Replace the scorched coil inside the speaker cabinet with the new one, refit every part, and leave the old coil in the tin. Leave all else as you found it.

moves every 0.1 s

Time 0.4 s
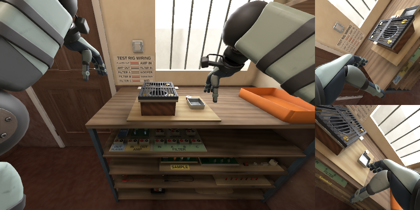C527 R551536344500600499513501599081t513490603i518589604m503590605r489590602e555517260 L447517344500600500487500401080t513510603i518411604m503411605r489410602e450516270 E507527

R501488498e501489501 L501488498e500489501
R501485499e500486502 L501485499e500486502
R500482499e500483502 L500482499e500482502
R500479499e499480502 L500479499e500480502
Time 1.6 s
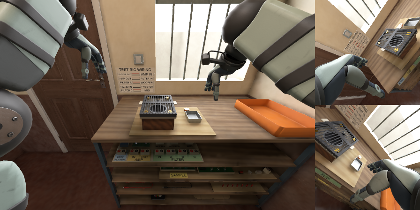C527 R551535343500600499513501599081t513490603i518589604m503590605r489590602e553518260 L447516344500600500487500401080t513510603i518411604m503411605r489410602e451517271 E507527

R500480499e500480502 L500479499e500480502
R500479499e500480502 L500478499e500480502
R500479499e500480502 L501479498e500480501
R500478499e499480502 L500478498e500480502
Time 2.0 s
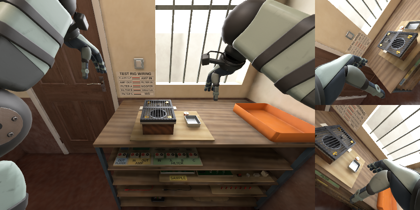C527 R551535344500600499513501599081t513490603i518589604m503590605r489590602e553518260 L447516344500600500487500401080t513510603i518411604m503411605r489410602e451516271 E507527

R500478498e500480501 L500479498e500480502
R501479498e501480501 L500480499e500480502
R501480499e501480502 L501480499e500480501
R500479499e499480502 L501478499e500480502
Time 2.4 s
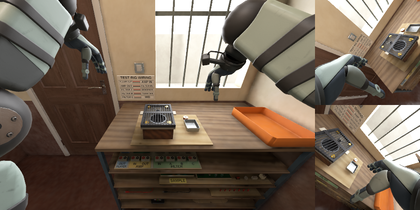C527 R551535344500600499513501599081t513490603i518589604m503590605r489590602e554518260 L447516344500600500487500401080t513510603i518411604m503411605r489410602e451516271 E507527

R500479499e499480502 L500478498e500480502
R500479498e500480502 L500479498e500480502
R500478498e499480502 L500478498e500480502
R501478498e500480502 L500478499e500480502
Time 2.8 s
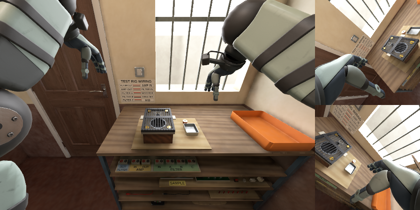C527 R551535343500600499513501599081t513490603i518589604m503590605r489590602e553518260 L447515344500600500487500401080t513510603i518411604m503411605r489410602e451517271 E507527

R501478498e499480502 L500478499e500480502
R500480499e500480502 L500480498e500480502
R500479499e500480502 L501479498e500480502
R500478499e500479502 L501479499e500479502
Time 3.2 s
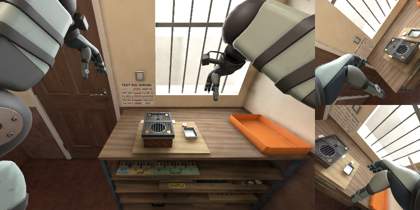C527 R551535344500600499513501599081t513490603i518589604m503590605r489590602e553518260 L447516344500600500487500401080t513510603i518411604m503411605r489410602e451517271 E507527

R501478498e499480502 L500477498e500479502
R501478498e500480502 L500478498e500480502
R500478498e499480502 L500478498e500480502
R500478498e500480502 L501479499e500480502
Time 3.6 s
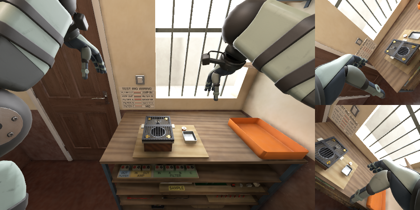C527 R551535343500600499513501599081t513490603i518589604m503590605r489590602e553518260 L447516344500600500487500401080t513510603i518411604m503411605r489410602e451517271 E507527

R500479499e501479501 L500479499e500480502
R500479499e500480502 L500479498e500480502
R501478498e500480502 L500478498e500480502
R500479498e500480502 L501478498e500479501
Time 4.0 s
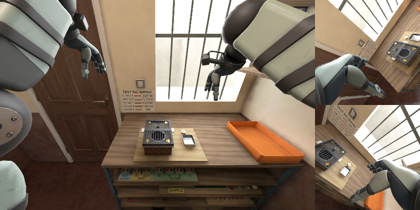C527 R551535343500600499513501599081t513490603i518589604m503590605r489590602e553518260 L447516344500600500487500401080t513510603i518411604m503411605r489410602e451517271 E507527

R500481498e503479501 L501481498e500479501
R500484498e507478500 L500484498e499478500
R501488498e505484500 L500487498e499484501
R501492498e501492501 L501491498e500492501
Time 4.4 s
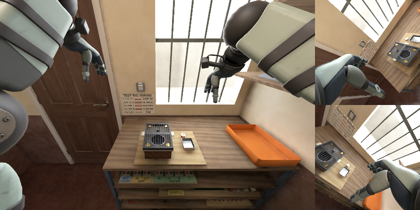C527 R551537343500600499513501599081t513490603i518589604m503590605r489590602e556517259 L447517344500600500487500401080t513510603i518411604m503411605r489410602e450515270 E507527

R500496499e499498502 L501496499e501498502
L500498499
hold
hold
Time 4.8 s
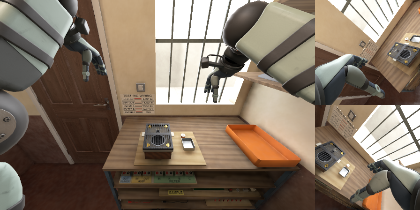C527 R551537344500600499513501599081t513490603i518589604m503590605r489590602e556516259 L447517344500600500487500401080t513510603i518411604m503411605r489410602e450515270 E507527

hold
hold
B504500501
B512501503
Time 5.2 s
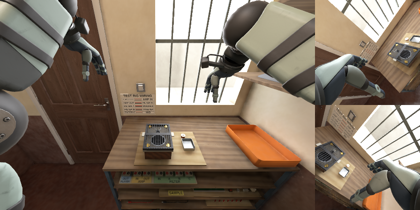C526 R551536344500600500513500599081t513490603i518589604m503590605r489590602e556517260 L447517344500600501487501401080t513510603i518411604m503411605r489410602e450515271 E507527

B521502506
B530503508
B537503509
B543504510
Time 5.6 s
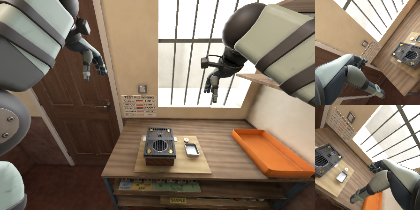C527 R551537344500600499513501599081t513490603i518589604m503590605r489590602e555517258 L447518345500600500487500401080t513510603i518411604m503411605r489410602e451515269 E507527

B547504512
B550505513
B551505514
B553505514
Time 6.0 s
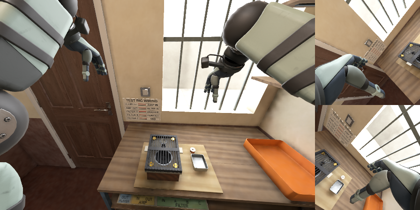C527 R551536344500600499513501599081t513490603i518589604m503590605r489590602e555516257 L447517344500600500487500401080t513510603i518411604m503411605r489410602e450515268 E507527

B551505513
B549504512
B544504512
B538503510
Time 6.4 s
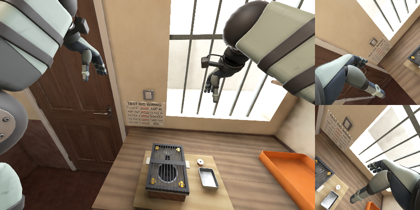C527 R551537343500600499513501599081t513490603i518589604m503590605r489590602e555516256 L447518344500600500487500401080t513510603i518411604m503410605r489410602e450515267 E507527

B532503508
B524502506
B515501504
hold
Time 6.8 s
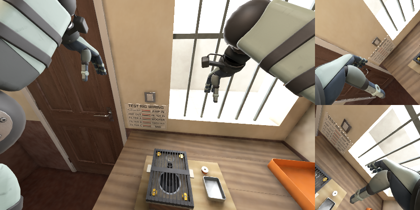C527 R551536343500600499513501599081t513490603i518589604m503590605r489590602e556516257 L447517343500600500487500401080t513510603i518411604m503411605r489410602e450515268 E507527

hold
hold
hold
hold
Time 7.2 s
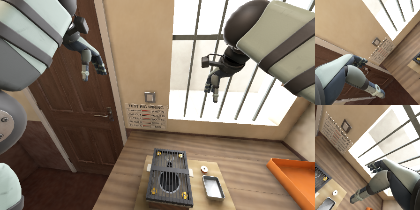C526 R551536343500600500513500599081t513490603i518589604m503590605r489590602e556516260 L447517344500600501487501401080t513510603i518411604m503411605r489410602e450515271 E507527

hold
hold
hold
hold
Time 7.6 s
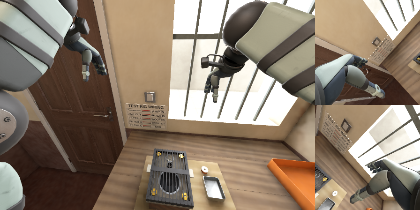C527 R551537343500600499513501599081t513490603i518589604m503590605r489590602e555516259 L447517344500600500487500401080t513510603i518411604m503411605r489410602e450515270 E507527

hold
E500501
E496516
E489544
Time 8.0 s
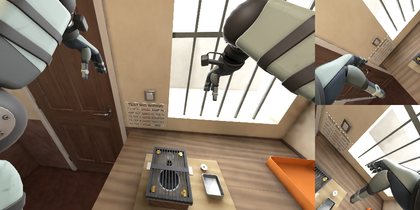C528 R550536344500600499512501599081t513490603i518589604m503590605r489590602e555516260 L446517344500600500488500401080t513510603i518411604m503411605r489410602e450514270 E507529

E481575
E476594
E477592
E483568
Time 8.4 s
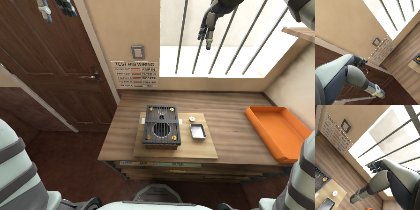C549 R539528352500600499503501600081t513490603i518589604m503590605r489590602e552508269 L436509342500600500497500400080t513510603i518411604m503411605r489410602e446507269 E501550

hold
hold
hold
hold
hold
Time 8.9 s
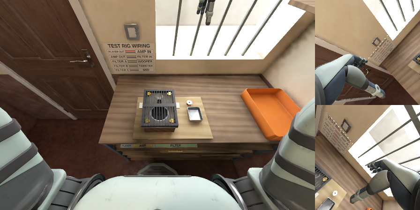C555 R536527354500600499501501600081t513490603i518589604m503590605r489590602e551506271 L434507342500600500499500400080t513510603i518411604m503411605r489410602e445505269 E500555

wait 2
Lm500501500
Li498500500m500516499r500509501
Li497500500m500537488r500536496
Li496500500m501546468r502553473
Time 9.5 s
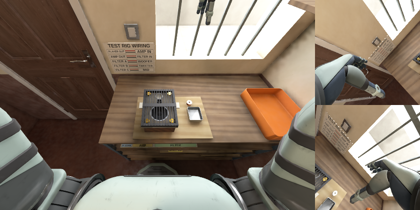C555 R536527354500600499501501600081t513490603i518589604m503590605r489590602e551506271 L434507342500600500499500400077t513510603i516411604m503430603r489424603e445505269 E500555

Li497500500m502534463r502543457
Lr502519463
hold
Lm500501494r500501494
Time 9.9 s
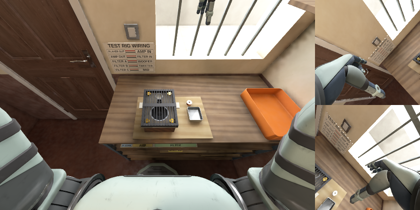C555 R536527354500600499501501600081t513490603i518589604m503590605r489590602e551506271 L434507342500600500499500400061t513511603i513411604m505463567r491467560e445505269 E500555

Lr500500496
Rm500499500
Ri498500500m500484499r500491501 Lr500499498
Ri496500500m500463488r500464495
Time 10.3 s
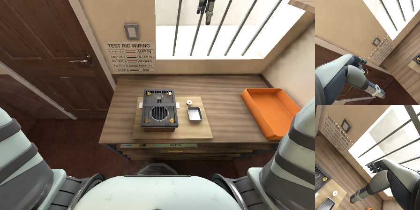C555 R536527354500600499501501600081t513490603i517589604m503585605r489588603e551506271 L434507342500600500499500400061t513511603i513411604m505463563r491467556e445505269 E500555

Ri496500500m501453468r502447473
Ri497500500m502465463r502458456
Rm501485474r502482464
Rr501497482
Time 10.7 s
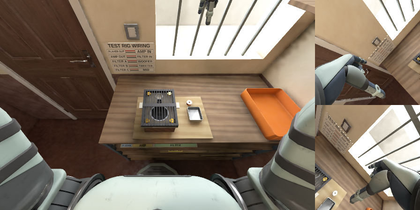C555 R536527354500600499501501600061t513490603i513589604m505537569r491534563e551506271 L434507342500600500499500400061t513511603i513411604m505464563r491466556e445505269 E500555

Rm500499495r500499494
Rm500500496r500500495
R500509497t500503501i500497501 L503508499t500496501i500503501
R499521495t500507501i500493501 L508521499t500493501i500507501e489497492
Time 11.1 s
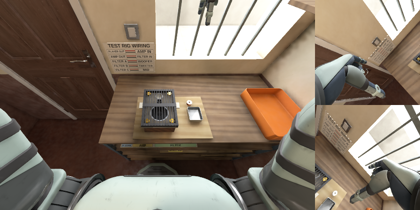C555 R536528354500600499501501600060t513490603i513588604m505536563r491534556e553506271 L434509342500600500499500400059t513510604i513412604m505464563r491466556e445505269 E500555

R499529493t500510501i500491501 L512530497499500499500t500492501i500510501e474496485
R499531492t500506500 L514531495499500500500t500494500e462498483
R498531492t500505500i500494500 L513530495t500495500i500506500e459502487
R497532492t500502500i500497500 L513531497t500495500e461505491
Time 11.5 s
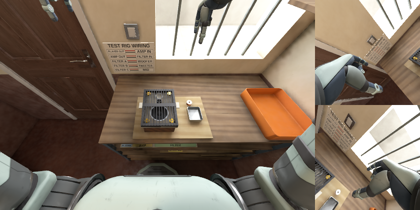C555 R536541351500600499501501600046t513499604i513578605m505537563r491534555e566507270 L439521341500600500499500400045t513501604i513422605m505464563r491466556e430504262 E500555

R497536492t501520500i501480500m500500498r500500499 L516540498t500491501i500510501m500500499r500500499e464508492
R497540492t500502500i500499500m501500500r500500501 L521547498t500498500i499500500e467511497
R498542491500500501500t499499500r500500501 L523551497500500500500
R498541490m500500501 L523551496
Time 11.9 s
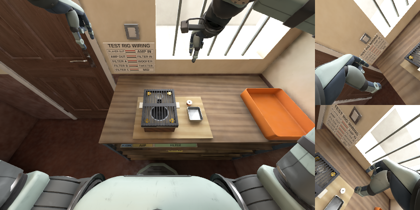C555 R534557348500600500501500600036t513506605i513572606m506536562r491534556e576511271 L447540341500600500499500400039t513496605i513426605m505463562r491466555e417509260 E500555

R498541490 L522551496i500499500m500500501r500500501
R498540491 L521550496e488514517
R498540491 L521550496e492514521
R497541491 L521551497500500500500
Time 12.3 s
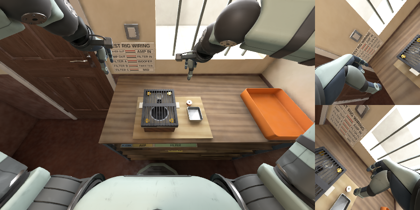C555 R533575345500600500501500600040t512503605i513575605m505537563r491534556e582515275 L456562340500600500499500400040t513497604i512424605m505464563r491466556e411514266 E500555

R498541491 L521551497
R498541491 L521551496
R498541490 L522550496
R498540491e500515517 L521550497
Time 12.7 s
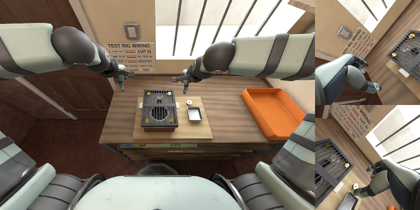C555 R532593341500600500500500600040t512503605i513576605m505537563r491534556e583519280 L465585339500600500499500400040t513497604i512425605m505463563r491466556e413518275 E500555

R498538492e499516518 L521550497
R498537492 L520550497500500501500
R498533493 L518546497
R499529495 L514542497
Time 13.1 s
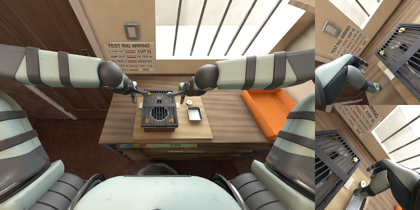C555 R531609338500600500500500600040t512503605i513576605m505537563r491534556e581525286 L474606338499600500499500400040t513497604i512425605m505463563r491466556e423523287 E500555

R499525496 L508535497
R499519497 L503526498
R499510498 L500513498
L500503499
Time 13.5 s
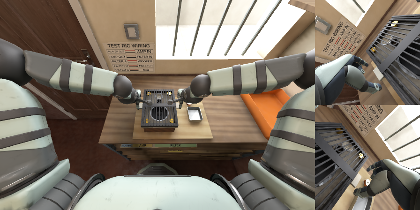C555 R531617338500600500500500600040t512503605i513576605m505537563r491534556e580529290 L476617337500600499499499400040t513497604i512425605m505463563r491466556e427528293 E500555

hold
hold
hold
hold
R500498499 L499499499
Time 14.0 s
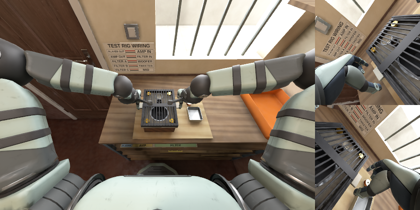C555 R531617338500600500500500600040t512503605i513576605m505537563r491534556e580529290 L476617338500600500499500400040t513497604i512425605m505463563r491466556e427528293 E500555

hold
hold
hold
R499508499t501499500i500499500 L502506499t500499500
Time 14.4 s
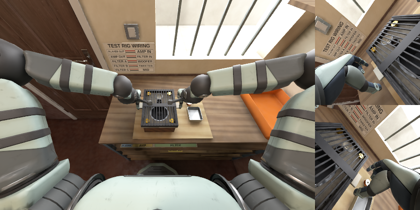C555 R531617338500600500500500600040t512503605i513575605m505537563r491534556e580529290 L476617338500600500499500400040t513497604i512425605m505463563r491466556e427528293 E500555

R499516499500499500500t501502500i500495500 L504513500t500496500i500503500
R500518499t500506500i499492500 L504516500t500492500i500507500
R500515499t500509500i500490500 L502514499t500490500i500510500
R500511499t500509500i500489500 L501509498t500490500i500511500
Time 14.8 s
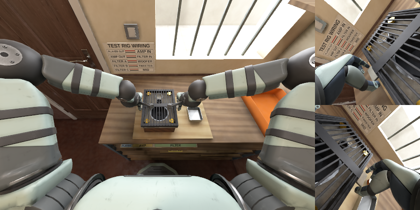C555 R531625338500600500499500600029t513510605i513566605m505537563r491534556e579532293 L477624338500600499499499400028t513489604i512433606m505463563r491466556e429531296 E500555

R499505498t500509500i500489500 L500504498t500490500i500511500
Rt500509500i500498500 Lt500491500i500505500
Rt500499500i500498500 Lt500496499i501508498m500500499r500500499
Rt501513497i502482495m500500499r500500498 Lt502480494i504525492m500500498r500500498
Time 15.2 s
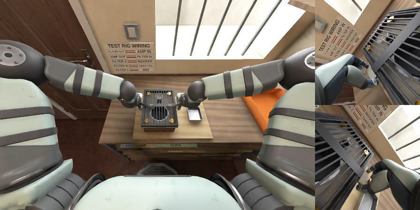C555 R531625338500600500499500600023t512514605i512564606m505537563r491534556e578533294 L477624338500600500499500400022t513484605i513436605m505463562r491466555e430532297 E500555

R500500499t503529491i505465487m500500497 L499501499t503465486i506539483m500500497r500500497
Rt505540483i508457478r500500497 Lt504461483i506541480
R500498498i507459479m500500497 L500498498t504459481i506542479m500500497r500500498
R500491498t505541481i508458477m500500497r500500498 L500491498r500500498
